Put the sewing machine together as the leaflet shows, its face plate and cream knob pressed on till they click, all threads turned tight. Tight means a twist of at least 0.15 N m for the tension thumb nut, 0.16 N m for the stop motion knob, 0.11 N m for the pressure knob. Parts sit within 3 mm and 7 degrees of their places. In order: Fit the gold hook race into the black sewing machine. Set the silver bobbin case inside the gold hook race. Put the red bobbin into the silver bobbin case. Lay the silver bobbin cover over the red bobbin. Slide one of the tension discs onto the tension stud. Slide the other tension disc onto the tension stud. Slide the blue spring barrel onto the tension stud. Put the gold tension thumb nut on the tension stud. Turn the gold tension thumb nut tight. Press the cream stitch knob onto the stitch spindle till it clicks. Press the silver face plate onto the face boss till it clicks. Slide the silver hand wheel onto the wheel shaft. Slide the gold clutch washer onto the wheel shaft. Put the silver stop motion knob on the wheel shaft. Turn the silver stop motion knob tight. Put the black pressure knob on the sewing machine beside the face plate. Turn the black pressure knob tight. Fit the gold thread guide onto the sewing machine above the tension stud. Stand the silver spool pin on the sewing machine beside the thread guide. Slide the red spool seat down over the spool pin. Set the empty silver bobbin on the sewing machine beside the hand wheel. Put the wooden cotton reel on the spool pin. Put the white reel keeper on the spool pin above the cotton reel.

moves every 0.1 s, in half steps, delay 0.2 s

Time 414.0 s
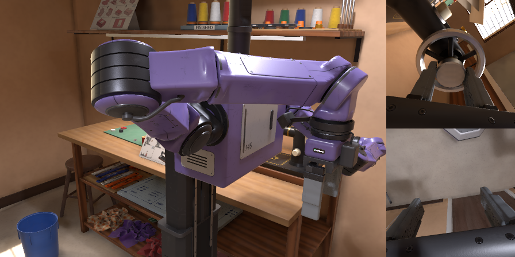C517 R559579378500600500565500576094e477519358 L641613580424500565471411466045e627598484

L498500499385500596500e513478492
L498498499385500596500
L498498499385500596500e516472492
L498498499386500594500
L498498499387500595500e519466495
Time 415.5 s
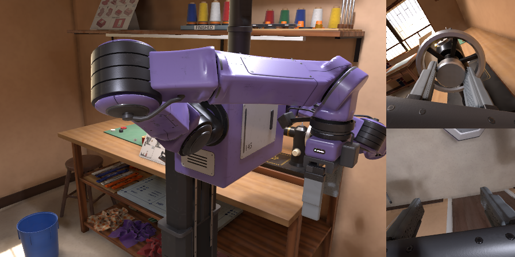C517 R559579378500600500565500576094e477519358 L641613580424500565542576549045e638577483

L499498502386500597500e526442525
L499498502387500595500
L499498502389500594500e523440533
L499498502403500582500
L500500500422500566500
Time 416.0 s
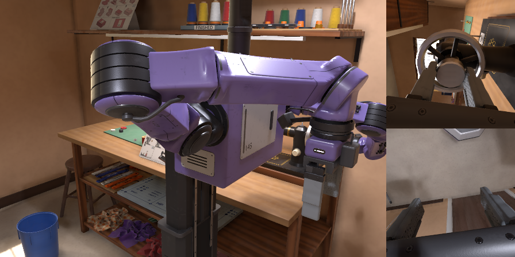C517 R559579378500600500565500576094e477519358 L641613580424500565481596478045e643565487

L500500500450500542500
hold
hold
hold
hold
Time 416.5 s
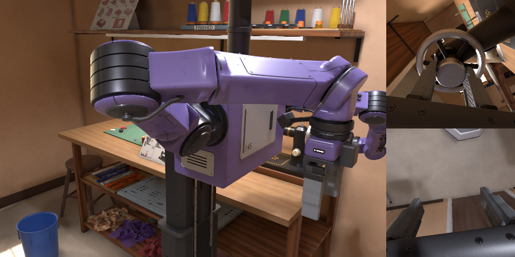C517 R559579378500600500565500576094e477520358 L641613580424500565455573448045e645559491

hold
hold
L499500502500500500510
L499500502502500497509
L499500502517500485500
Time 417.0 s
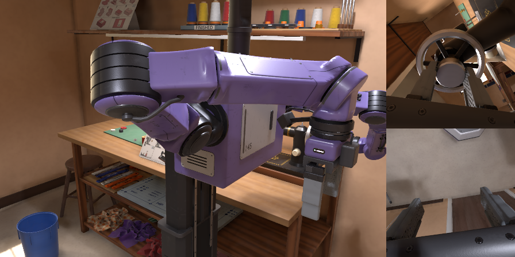C517 R559579378500600500565500576094e477520358 L641613580424500565455573448055e645559491

L500498500536500469500
L500498500563500447500e486540472
L501500498586500427500
L500500500604500413500
L500500500610500408500e473566467
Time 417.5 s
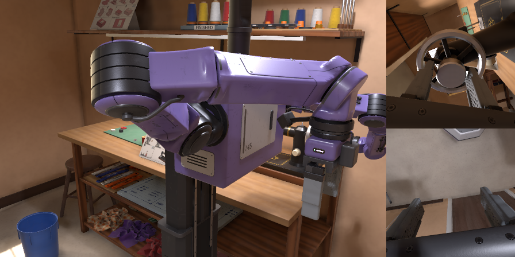C517 R559579378500600500565500576094e477519358 L641613581424500565475592470054e644564488

L500500500613500405500
L500500500613500405500
L500500500614500403500e472558481
L500500500614500403500
L500500500614500403500e471556488
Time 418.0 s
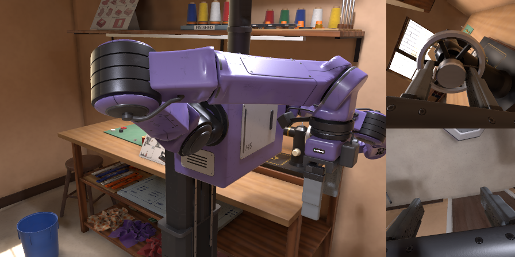C517 R559579378500600500565500576094e477519358 L641613580424500565535584541054e639576483

L500500500613500405500
L500502500613500405500e472552497
L500500500614498403500
L500500500614498403500e476546502
L500500500614500403500
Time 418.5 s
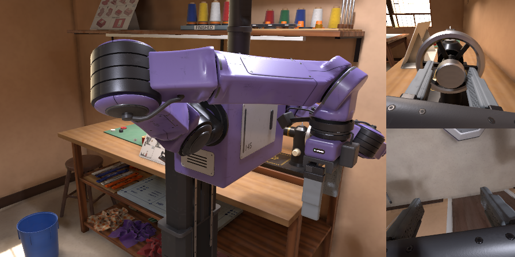C517 R559579378500600500565500576094e477519358 L641613580424500565565499576054e634586482

L500500500613500405500e476542505
L500500500614500403500
L500500500614500403500e480534507
L500500500614500403500
L500500500614500403500e482530507
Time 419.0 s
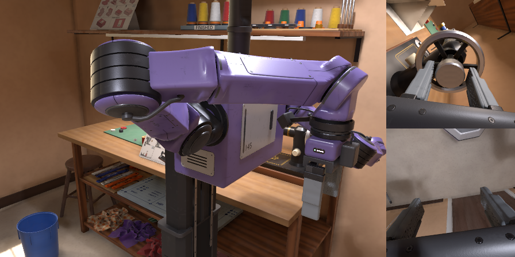C517 R559579378500600500565500576094e477519358 L641613580424500565535415541054e630593482

L499500502614498403500
L499500502614498403500e483526509
L500500500614500403500
L500500500613500405500e484522508
L500500500613500405500
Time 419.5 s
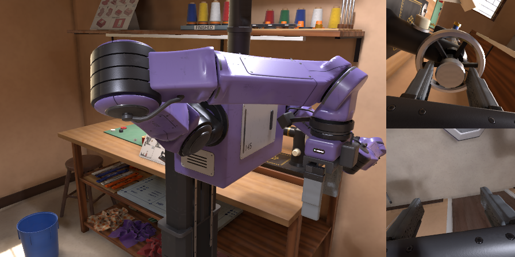C517 R559579378500600500565500576094e477519358 L641613580424500565472409468054e627598484

L498500499614500403500e487520508
L500500500614500403500
L500500500614500403500e487518508
L500500500610500405500
L500498500597500418500e490514507
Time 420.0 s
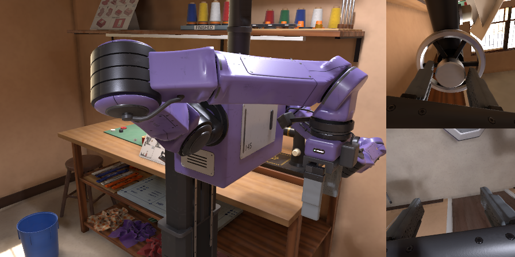C517 R559579378500600500565500576094e477519358 L641613580424500565436487425054e624601485

L500500500578500434500
L500500500550500458500
L500500500
hold
hold
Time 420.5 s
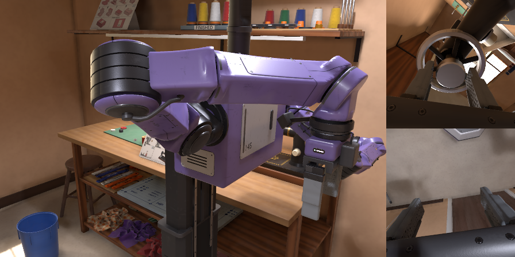C517 R559579378500600500565500576094e477519358 L641613580424500565443549434054e623603486

hold
L500500500500500500460
L500500500500500500460
L500500500500500500460
L500500500500500500490
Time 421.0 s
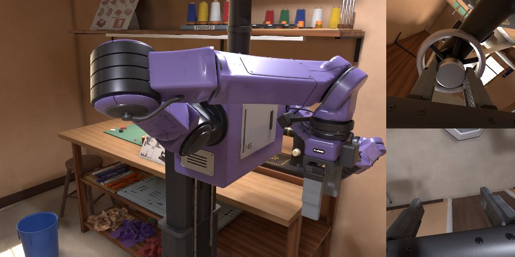C517 R559579378500600500565500576094e477519358 L641613580424500565444550434045e623603486

L500500500498500503490
L500500500483500515490
L500500500464500531500e503498500
L500500500436500554500
L500500500413500575500e504494498
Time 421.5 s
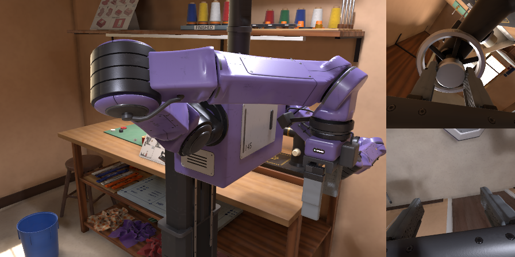C517 R559579378500600500565500576094e477519358 L641613580424500565441542431045e623603486

L500500500398500588500
L500500500391500593500e506490495
L500500500387500595500
L500500500387500595500e508488493
L498500499386502597500
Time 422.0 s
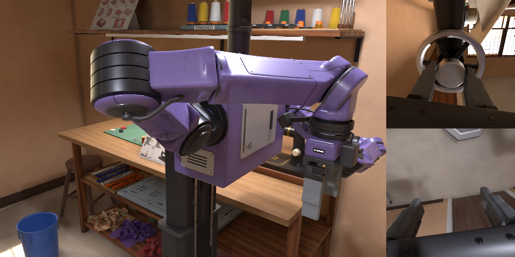C517 R559579378500600500565500576094e477519358 L641613580424500565440460430045e625601485

L498500499386502597500e509484492
L498500499386502597500
L498500499386500597500e513480492
L498498499386500597500
L498498499386500597500e515476494
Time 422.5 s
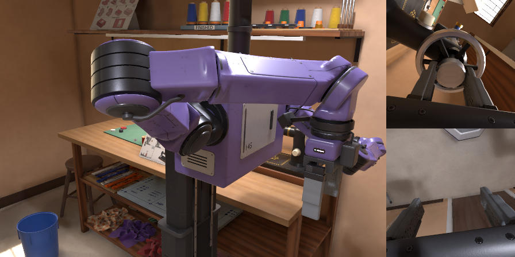C517 R559579378500600500565500576094e477519358 L641613581424500565490401487045e627597483

L498498499386500597500
L498498499386500597500e516472495
L498498499386500597500
L498498499386500597500e518468493
L498498499386500597500
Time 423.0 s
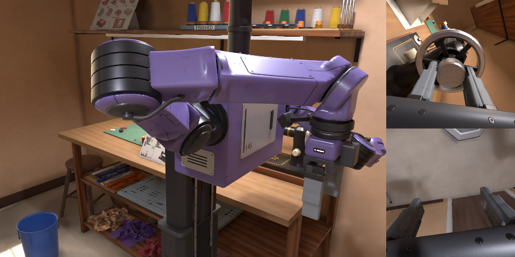C517 R559579378500600500565500576094e477519358 L641613581424500565548433556045e631592482

L498498499386500597500e521464499
L498498499387500595500
L498498499387500595500e522458501
L500498500386500597500
L500498500386500597500e524452505
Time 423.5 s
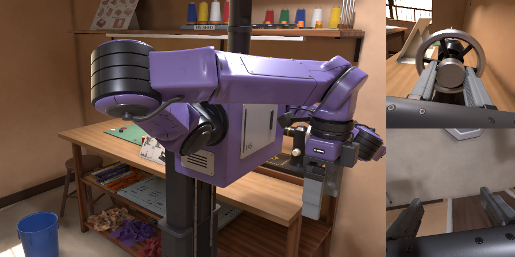C517 R559579378500600500565500576094e477519358 L640613581424500565563526573045e635584482

L500498500386500597500
L500498500386500597500e526446512
L500498500386500597500
L500498500386500597500e526442522
L500498500386500597500
